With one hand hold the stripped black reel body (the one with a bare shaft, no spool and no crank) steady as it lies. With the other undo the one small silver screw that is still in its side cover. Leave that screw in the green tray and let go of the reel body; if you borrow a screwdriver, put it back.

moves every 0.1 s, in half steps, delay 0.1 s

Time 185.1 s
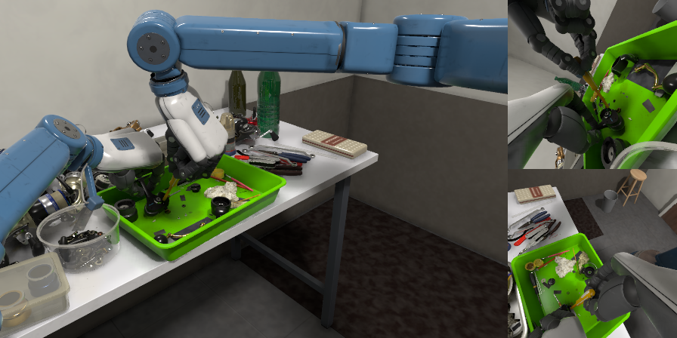C526 R461586434457585531587548487000t521552676i533580678m508565673r486561580l469559572e568524416 L434609452493585552422527443000t521449676i523423678m509436589r485439580l469441572e433551299

L499496498487502492500
L501496497488502493500
hold
L502498496498500501500
R496504498 L503500493502498503500
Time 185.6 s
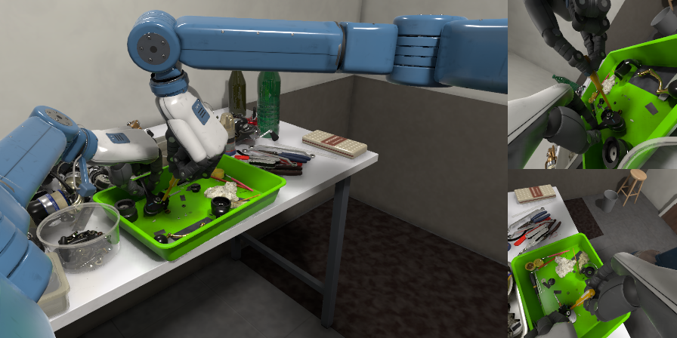C526 R461586434457585531587548487000t521552676i533580678m508565673r486561580l469559572e568524416 L434609452499589545422527443000t521449676i523423678m509436589r485439580l469441572e440546307

hold
L503498493501498502500
hold
R497506499 L501500494
L502500496500500500500
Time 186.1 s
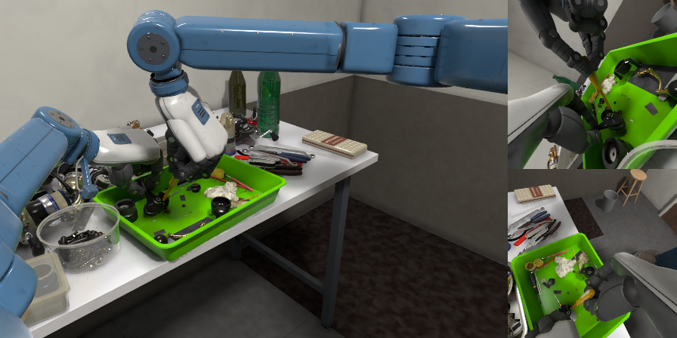C526 R461586434457585531587548487000t521552676i533580678m508565673r486561580l469559572e568524416 L434608452497589546423527443000t521449676i523423678m509436589r485439580l469441572e438547305

R497504499 L502500496
hold
hold
Lt506473490i504522492r500500499
hold
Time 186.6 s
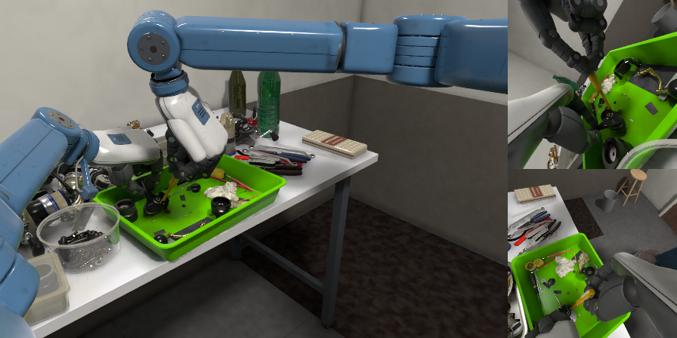C526 R461586434457585531587548487000t521552676i533580678m508565673r486561580l469559572e568524416 L434609452497589546423527443000t521449676i523422678m509436589r485439580l469441572e438547305

hold
hold
hold
hold
R499498496e492492498
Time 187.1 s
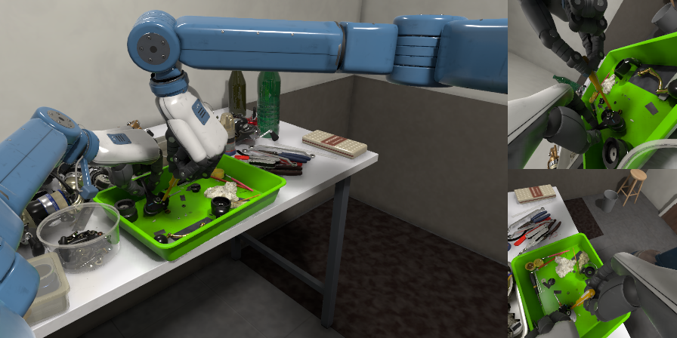C526 R461586434457585531587548487000t521552676i533580678m508565673r486561580l469559572e568524416 L434608452497589546423527443000t521449676i524423678m509436589r485439579l469441572e438547305

R503490493e496482501
R505484494e498480501
R508482494e501480502
R504484495e497488499
R502492496e489496498
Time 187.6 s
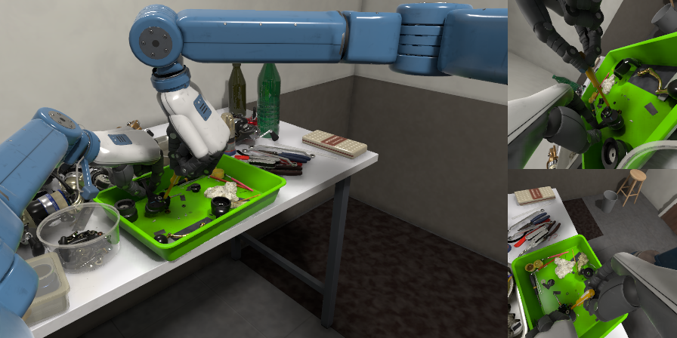C526 R462583434457585531587548488000t521552676i533580678m508565673r486561580l469559572e569519417 L435609452497589546423527443000t522448676i524422679m509436589r485439579l469441572e438547305

hold
hold
L499496496
hold
hold
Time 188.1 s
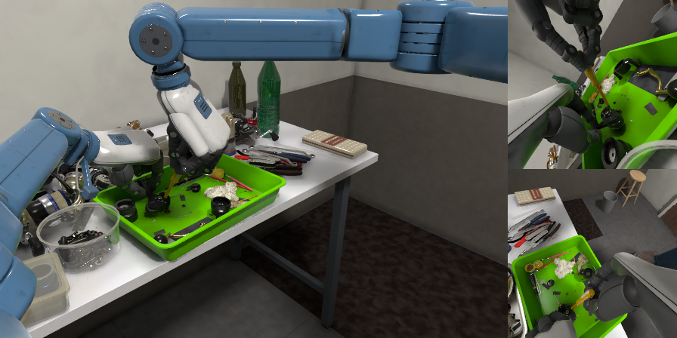C526 R463583433457585530587548487000t521552676i533580678m508565673r486561580l469559572e569519417 L435609452497589546423527443000t522448676i524422679m509436589r485439579l469441572e438548305

R499496496 Li503523490
hold
hold
hold
hold
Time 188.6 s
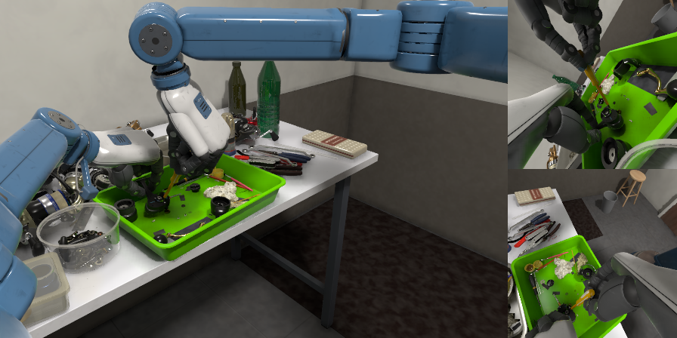C526 R462583433457585530587548487000t521552676i533580678m508565673r486561580l469559572e569519417 L434609452497589546423527443000t522448676i523422678m509436589r485439579l469441572e438548305

hold
hold
hold
hold
hold
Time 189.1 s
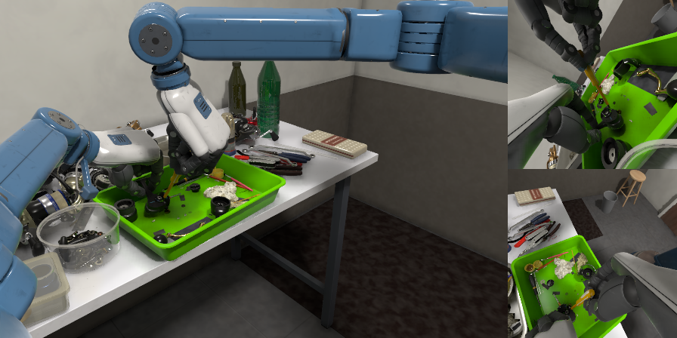C526 R462583433457585530587548487000t521552676i533580678m508565673r486561580l469559572e569519417 L434609452497589546422527443000t522448676i523422678m509436589r485439579l469441572e438547305

hold
hold
hold
hold
hold
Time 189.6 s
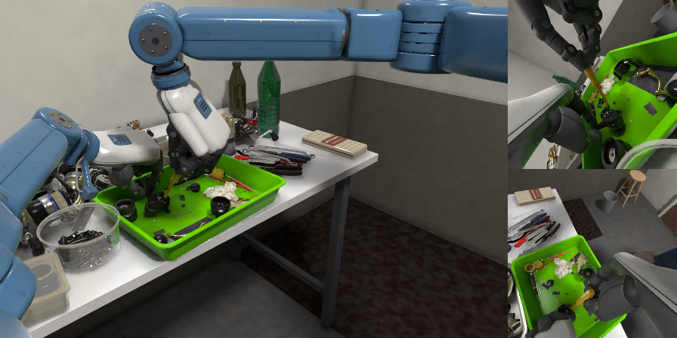C526 R462583433457585530587548487000t521552676i533580678m508565673r486561580l469559572e569519417 L434609452497589546422527443000t522448676i523422678m509436589r485439579l469441572e438547305

R494494502485528496500e461482488
R489490502471560496500
R486486505461580507500e457508486
R491492504459590518500e495532496
R495488511458594524500e522540504
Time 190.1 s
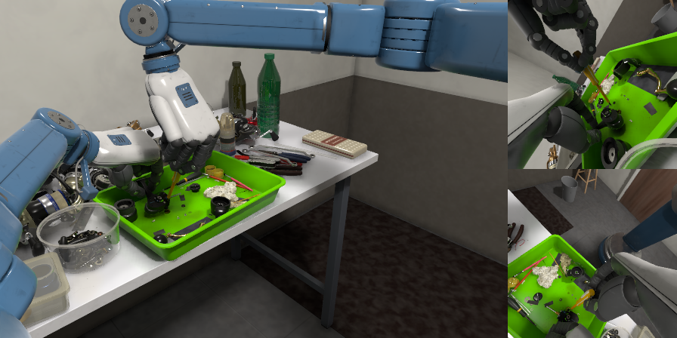C526 R460582434469591527562541433000t521552676i533580678m508565673r486561580l469559572e564519415 L434609452498589546422527443000t522448676i523422678m509436589r485439579l469441572e438547305

R498490511458594526500e546546510
R498490511459596528500e566544515
R501492512459596528500
R502492511460596530500
R504492509460594530500e608558509
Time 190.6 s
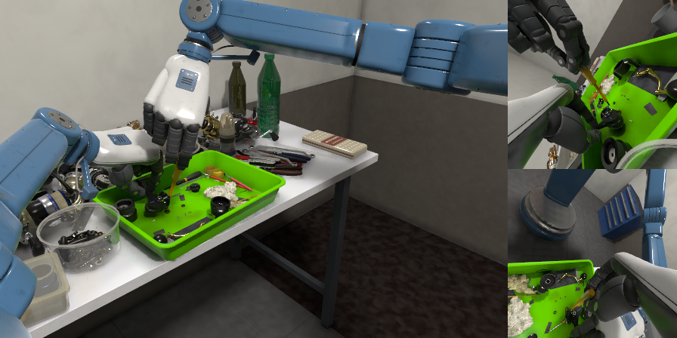C526 R460580437470593521484517403000t521552676i533580678m508565673r486561580l469559572e577528418 L434609452497589546423527443000t522448676i523422678m509436589r485439579l469441572e438547305

R506492505461592529500e618552502
R508496502464588529500e614546497
R510500500468578527500
R508498502471568525500
R506498498476560521500
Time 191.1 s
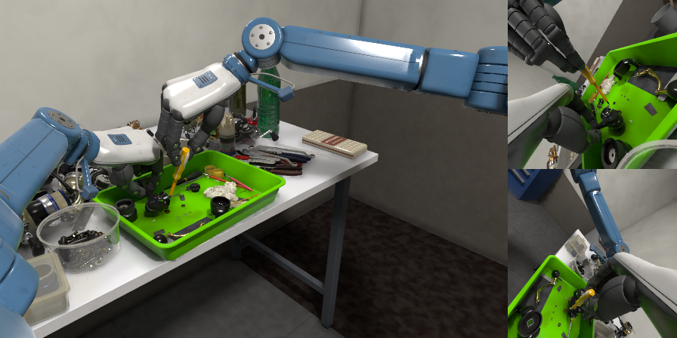C526 R461580439465592516416476451000t521552676i533580678m508565673r486561580l469559572e611539418 L435609452497589546422527443000t522448676i523422678m509436589r485439579l469441572e438547305

R507502496479552519500
R504500495481546515500e537534487 Lt503474490i504524490
R505502494481544515500e524554481
R503502491483544514500e518570476
R504502492483544514500e507580471
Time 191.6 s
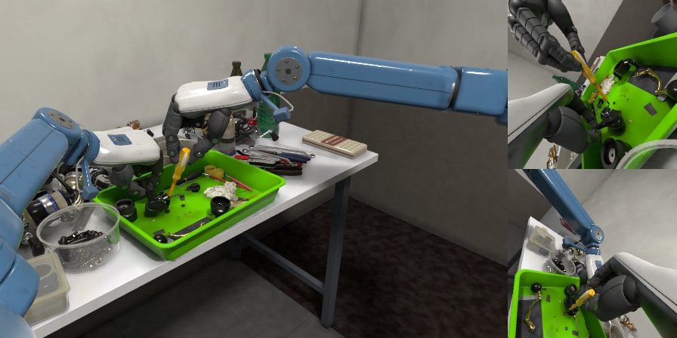C526 R462581439460590516409459498000t521552676i533580678m508565673r486561580l469559572e622548414 L435609452497589546423527443000t521448676i523422678m509436589r485439579l469441572e438547305

R501502494482546512500e499578470
R502502496483546511500
R502502492488540511500
R502502492491532508500
R499500496495518503500
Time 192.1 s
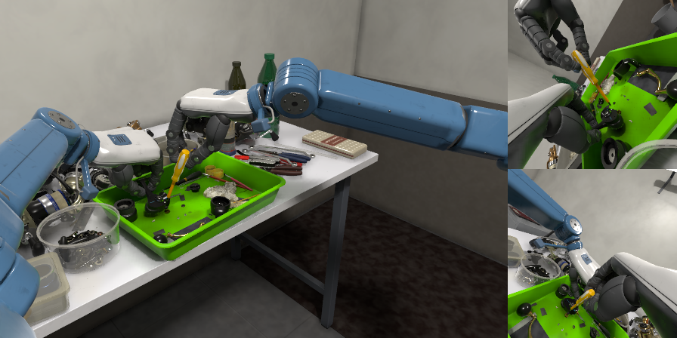C526 R462582438456588518420453538000t521552676i533580678m508565673r486561580l469559572e622565407 L434609452497589546423527443000t521448676i523422678m509436589r485439579l469441572e438547305

R499498498
hold
hold
R500498493497516502500
R501498494488532508500
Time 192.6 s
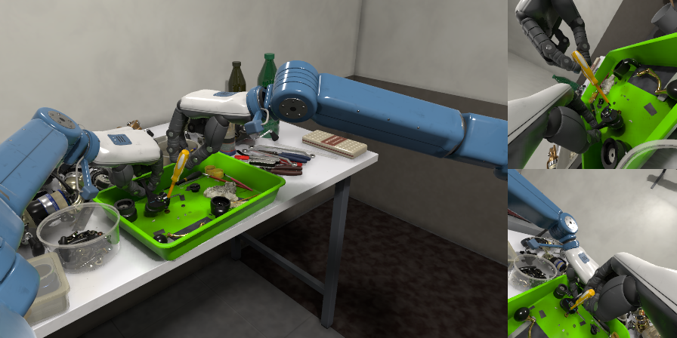C526 R462582438457588519423453544000t521552676i533580678m508565673r486561580l469559572e620568405 L434609452497589546423527443000t521448676i523422678m509436589r485439579l469441572e438547305

R502500492480552513500
R504500492475568517500
R502502489469582519500e401590439
R502500492465588519500e374578438
R498500489465590519500
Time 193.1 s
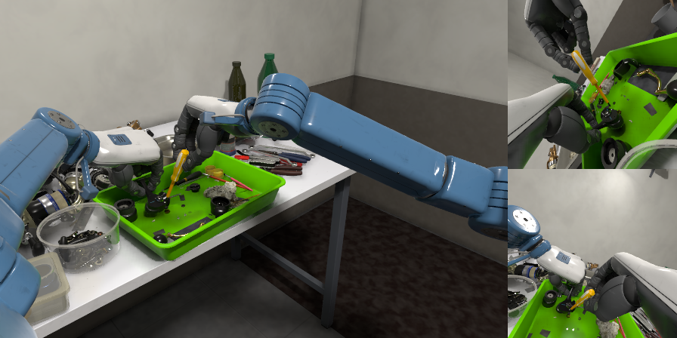C526 R463582437454586523475463589000t521552676i533580678m508565673r486561580l469559572e601590392 L434609452497589546423527443000t521448676i523422678m509436589r485439579l469441572e438547305

R497502488464590518500e342544435
R495500489464590518500e340518439
R495498489465588516500e342500443
R492500488471572510500e369490453
R494500492480550506500e407484469
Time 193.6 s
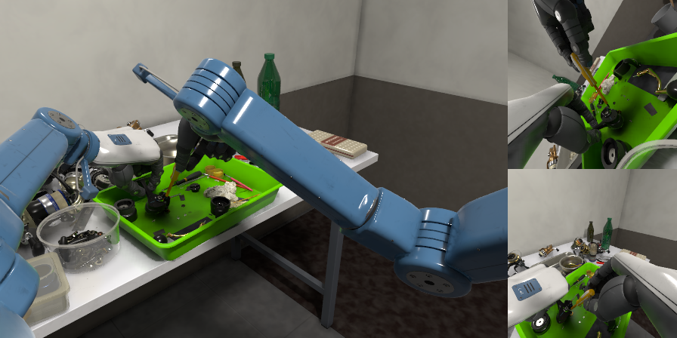C526 R463582436456585528546494589000t521552676i533580678m508565673r486561580l469559572e571597378 L434609452497589546423527443000t521448676i523422678m509436589r485439579l469441572e438547305

R498498497488528501500
R499496498 L502496496
hold
hold
R501498497
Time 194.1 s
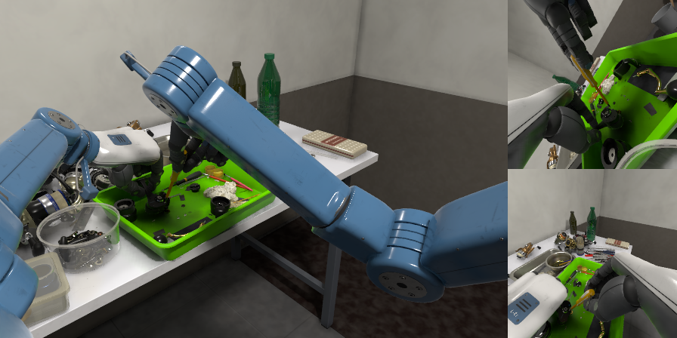C526 R462583435460587529561501579000t521552676i533580678m508565673r486561580l469559572e559595374 L434609452497589546423527443000t521448676i523422678m509436589r485439579l469441572e438547305

hold
hold
R502498499
L501496494
hold
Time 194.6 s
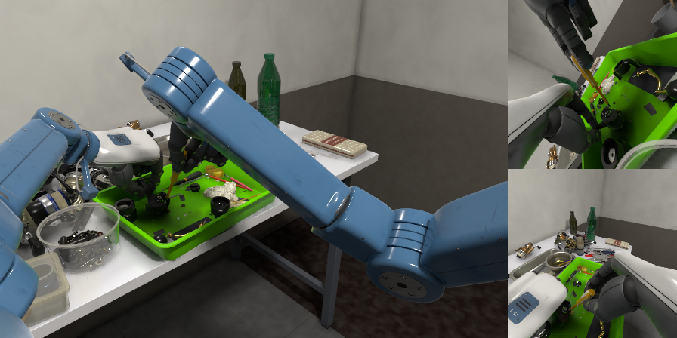C526 R462583435460587529561501579000t521552676i533580678m508565673r486561580l469559572e559595374 L434609452497589546423527443000t521448676i523422678m509436589r485439579l469441572e438547305

hold
hold
hold
hold
hold
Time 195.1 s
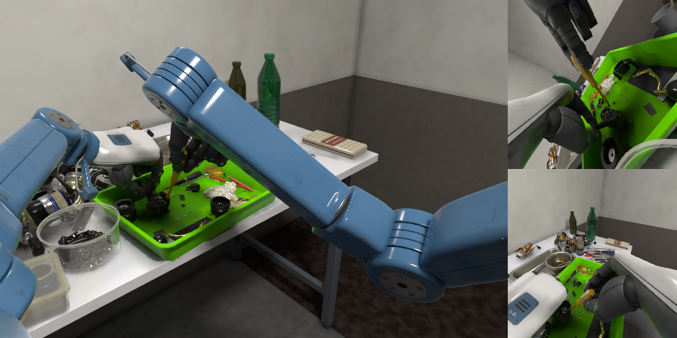C526 R462583435460587529561501579000t521552676i533580678m508565673r486561580l469559572e559595374 L434609452497589546423527443000t521448676i523422678m509436589r485439579l469441572e438547305

hold
R503498501504490499500
R503500501509482499500
R503500498509486499500
R502498496504494499500
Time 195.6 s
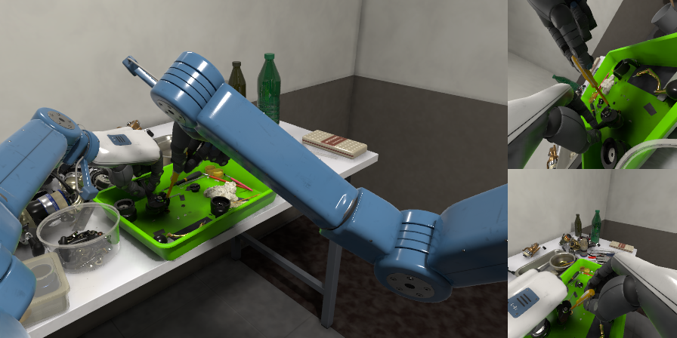C526 R462584436459586529554497584000t521552676i533580678m508565673r486561580l469559572e562596375 L434609452497589546423527443000t521448676i523422678m509436589r485439579l469441572e438547305

hold
Lt504475491
hold
R499496498
R497496499
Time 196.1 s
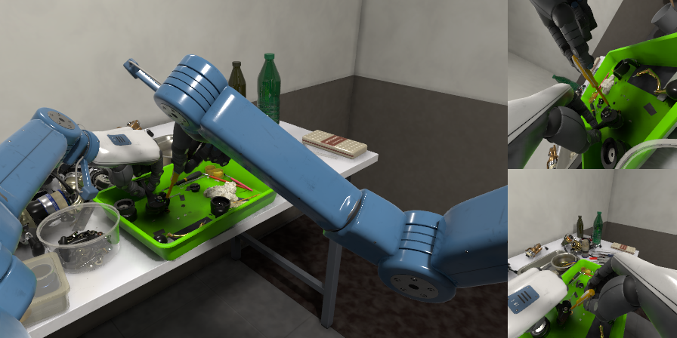C526 R462583436459586530553496585000t521552676i533580678m508565673r486561580l469559572e564596375 L434609452497589546423527443000t522448676i523422678m509436589r485439579l469441572e438547305

hold
R499500498
R498502497
R496502498
R495504496
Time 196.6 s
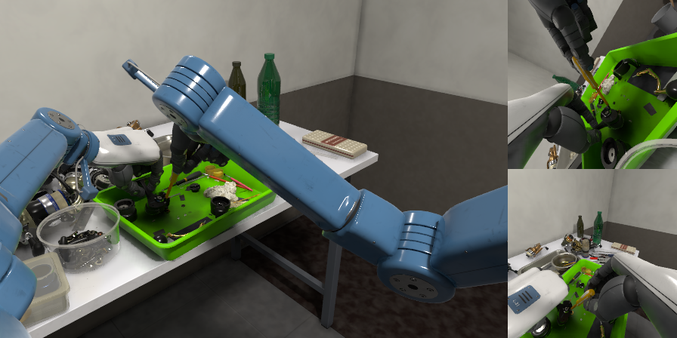C526 R462584436459586530553496585000t521552676i533580678m508565673r486561580l469559572e564596375 L434609452497589546423527443000t522448676i523422678m509436589r485439579l469441572e438547305

R493506497
hold
R497504499
hold
hold
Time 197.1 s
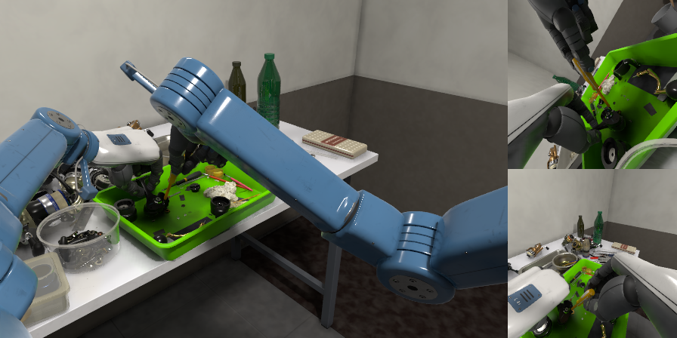C526 R461584436459586530553496585000t521552676i533580678m508565673r486561580l469559572e563596374 L434609452497589546423527443000t521449676i523423678m509436589r485439579l469441572e438547305

hold
hold
R500504500500498500500
R499506498503492498500
R498506501507482496500
R498506501510474493500
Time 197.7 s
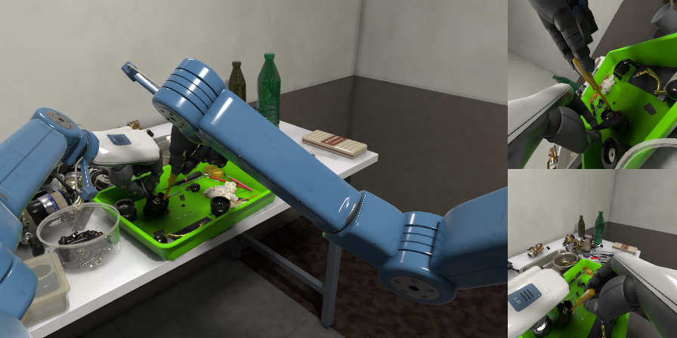C526 R461584436458586529551495586000t521552676i533580678m508565673r486561580l469559572e564597374 L434609452497589546423527443000t521449676i523423678m509436589r485439579l469441572e438547305

R499506503513468491500
R497506499515466490500
R500508500514466493500
R501508502514464493500
R499508503514464493500
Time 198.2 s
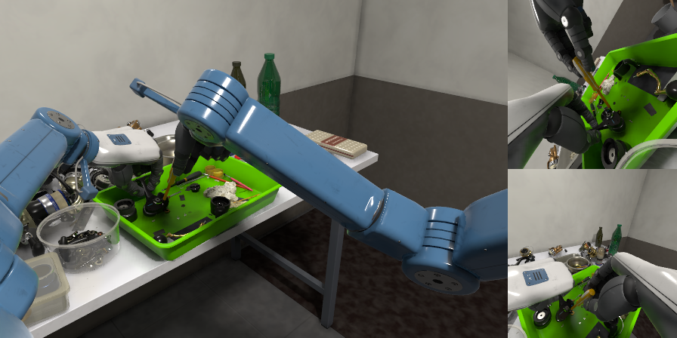C526 R461584436457586528525482595000t521552676i533580678m508565673r486561580l469559572e576597379 L434609452497589546423527443000t521449676i523423678m509436589r485439579l469441572e438547305

R499508503514464493500
R498504501514466493500 L501498497
R500504500514466493500
R498504501514464493500
R498506501514464493500
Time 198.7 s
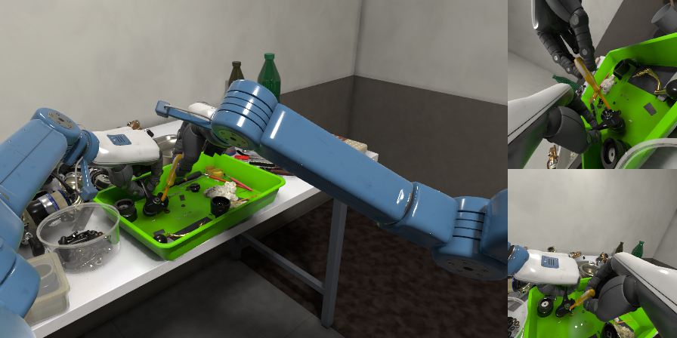C526 R461585437456586525489467594000t521552676i533580678m508565673r486561580l469559572e594594387 L434609452497589546423527443000t521449676i523423678m509436589r485439579l469441572e438547305

R497506502514464493500
R495504503513464491500
R497504502513466491500
R497506499514466493500
R497508499514464493500
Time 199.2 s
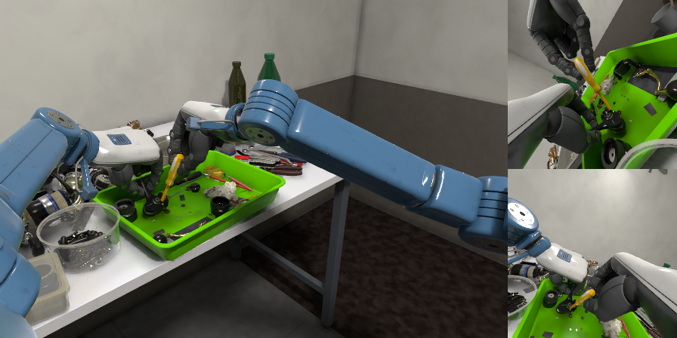C526 R460585438456587523457458580000t521552676i533580678m508565673r486561580l469559572e606587394 L434609452497589546423527443000t521449676i523423678m509436589r485439579l469441572e439547305

R499508503513464494500
R496506505512464492500
R495506503513466491500 Lt506473490
R496506501514466493500t504522493i497480492
R500508500513468494500
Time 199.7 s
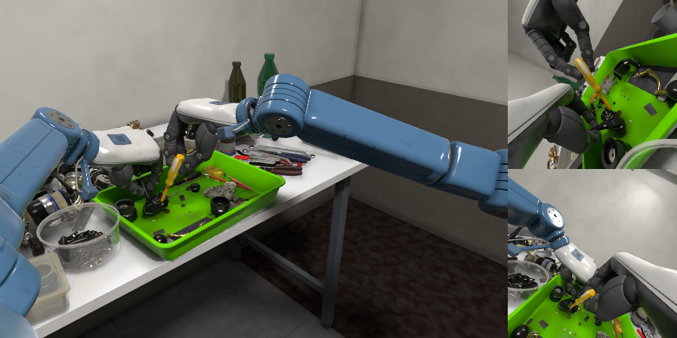C526 R459585438456588520431453556000t521552676i533580678m508565673r486561580l469559572e615576402 L434609452497589546423527443000t521449676i523423678m509436589r485439579l469441572e439547305

R498508501510470493500
R498508501507480496500
R498506501503490498500
hold
hold
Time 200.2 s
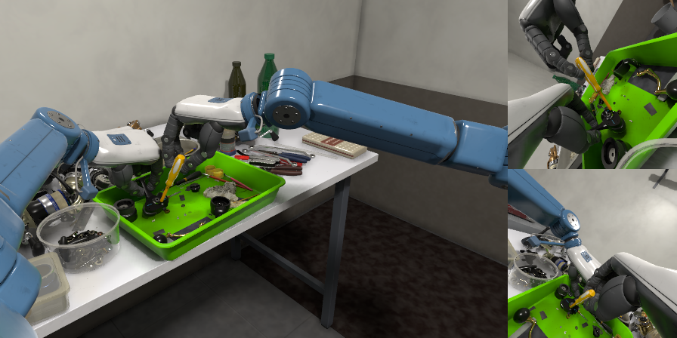C526 R459585439456588519421453539000t521552677i535579678m508565673r486561580l469559572e618569405 L434609452497589546422527443000t521449676i523423678m509436589r485439579l469441572e438547305

hold
R504496495
R510480493
R520458494
R530442494503498501500
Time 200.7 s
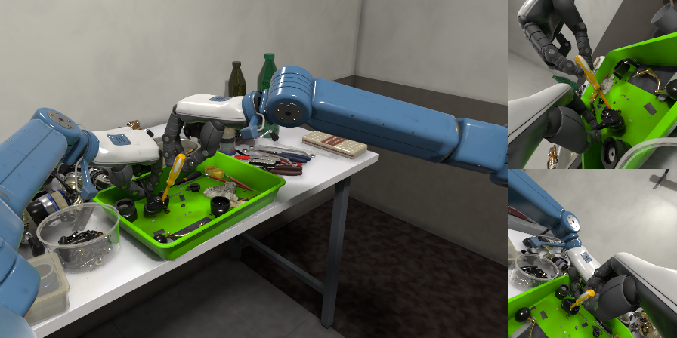C526 R461582438457588518421453538000t521552677i535579678m508565673r486561580l469559572e620567406 L434609452497589546423527443000t522449676i523423678m509436589r485439579l469441572e438547305

R539440490513492501500
R544450487524488500500t506522492
R550462492531484503500
R553472500532482505500
R556480508534482504500 L502496496504500502500
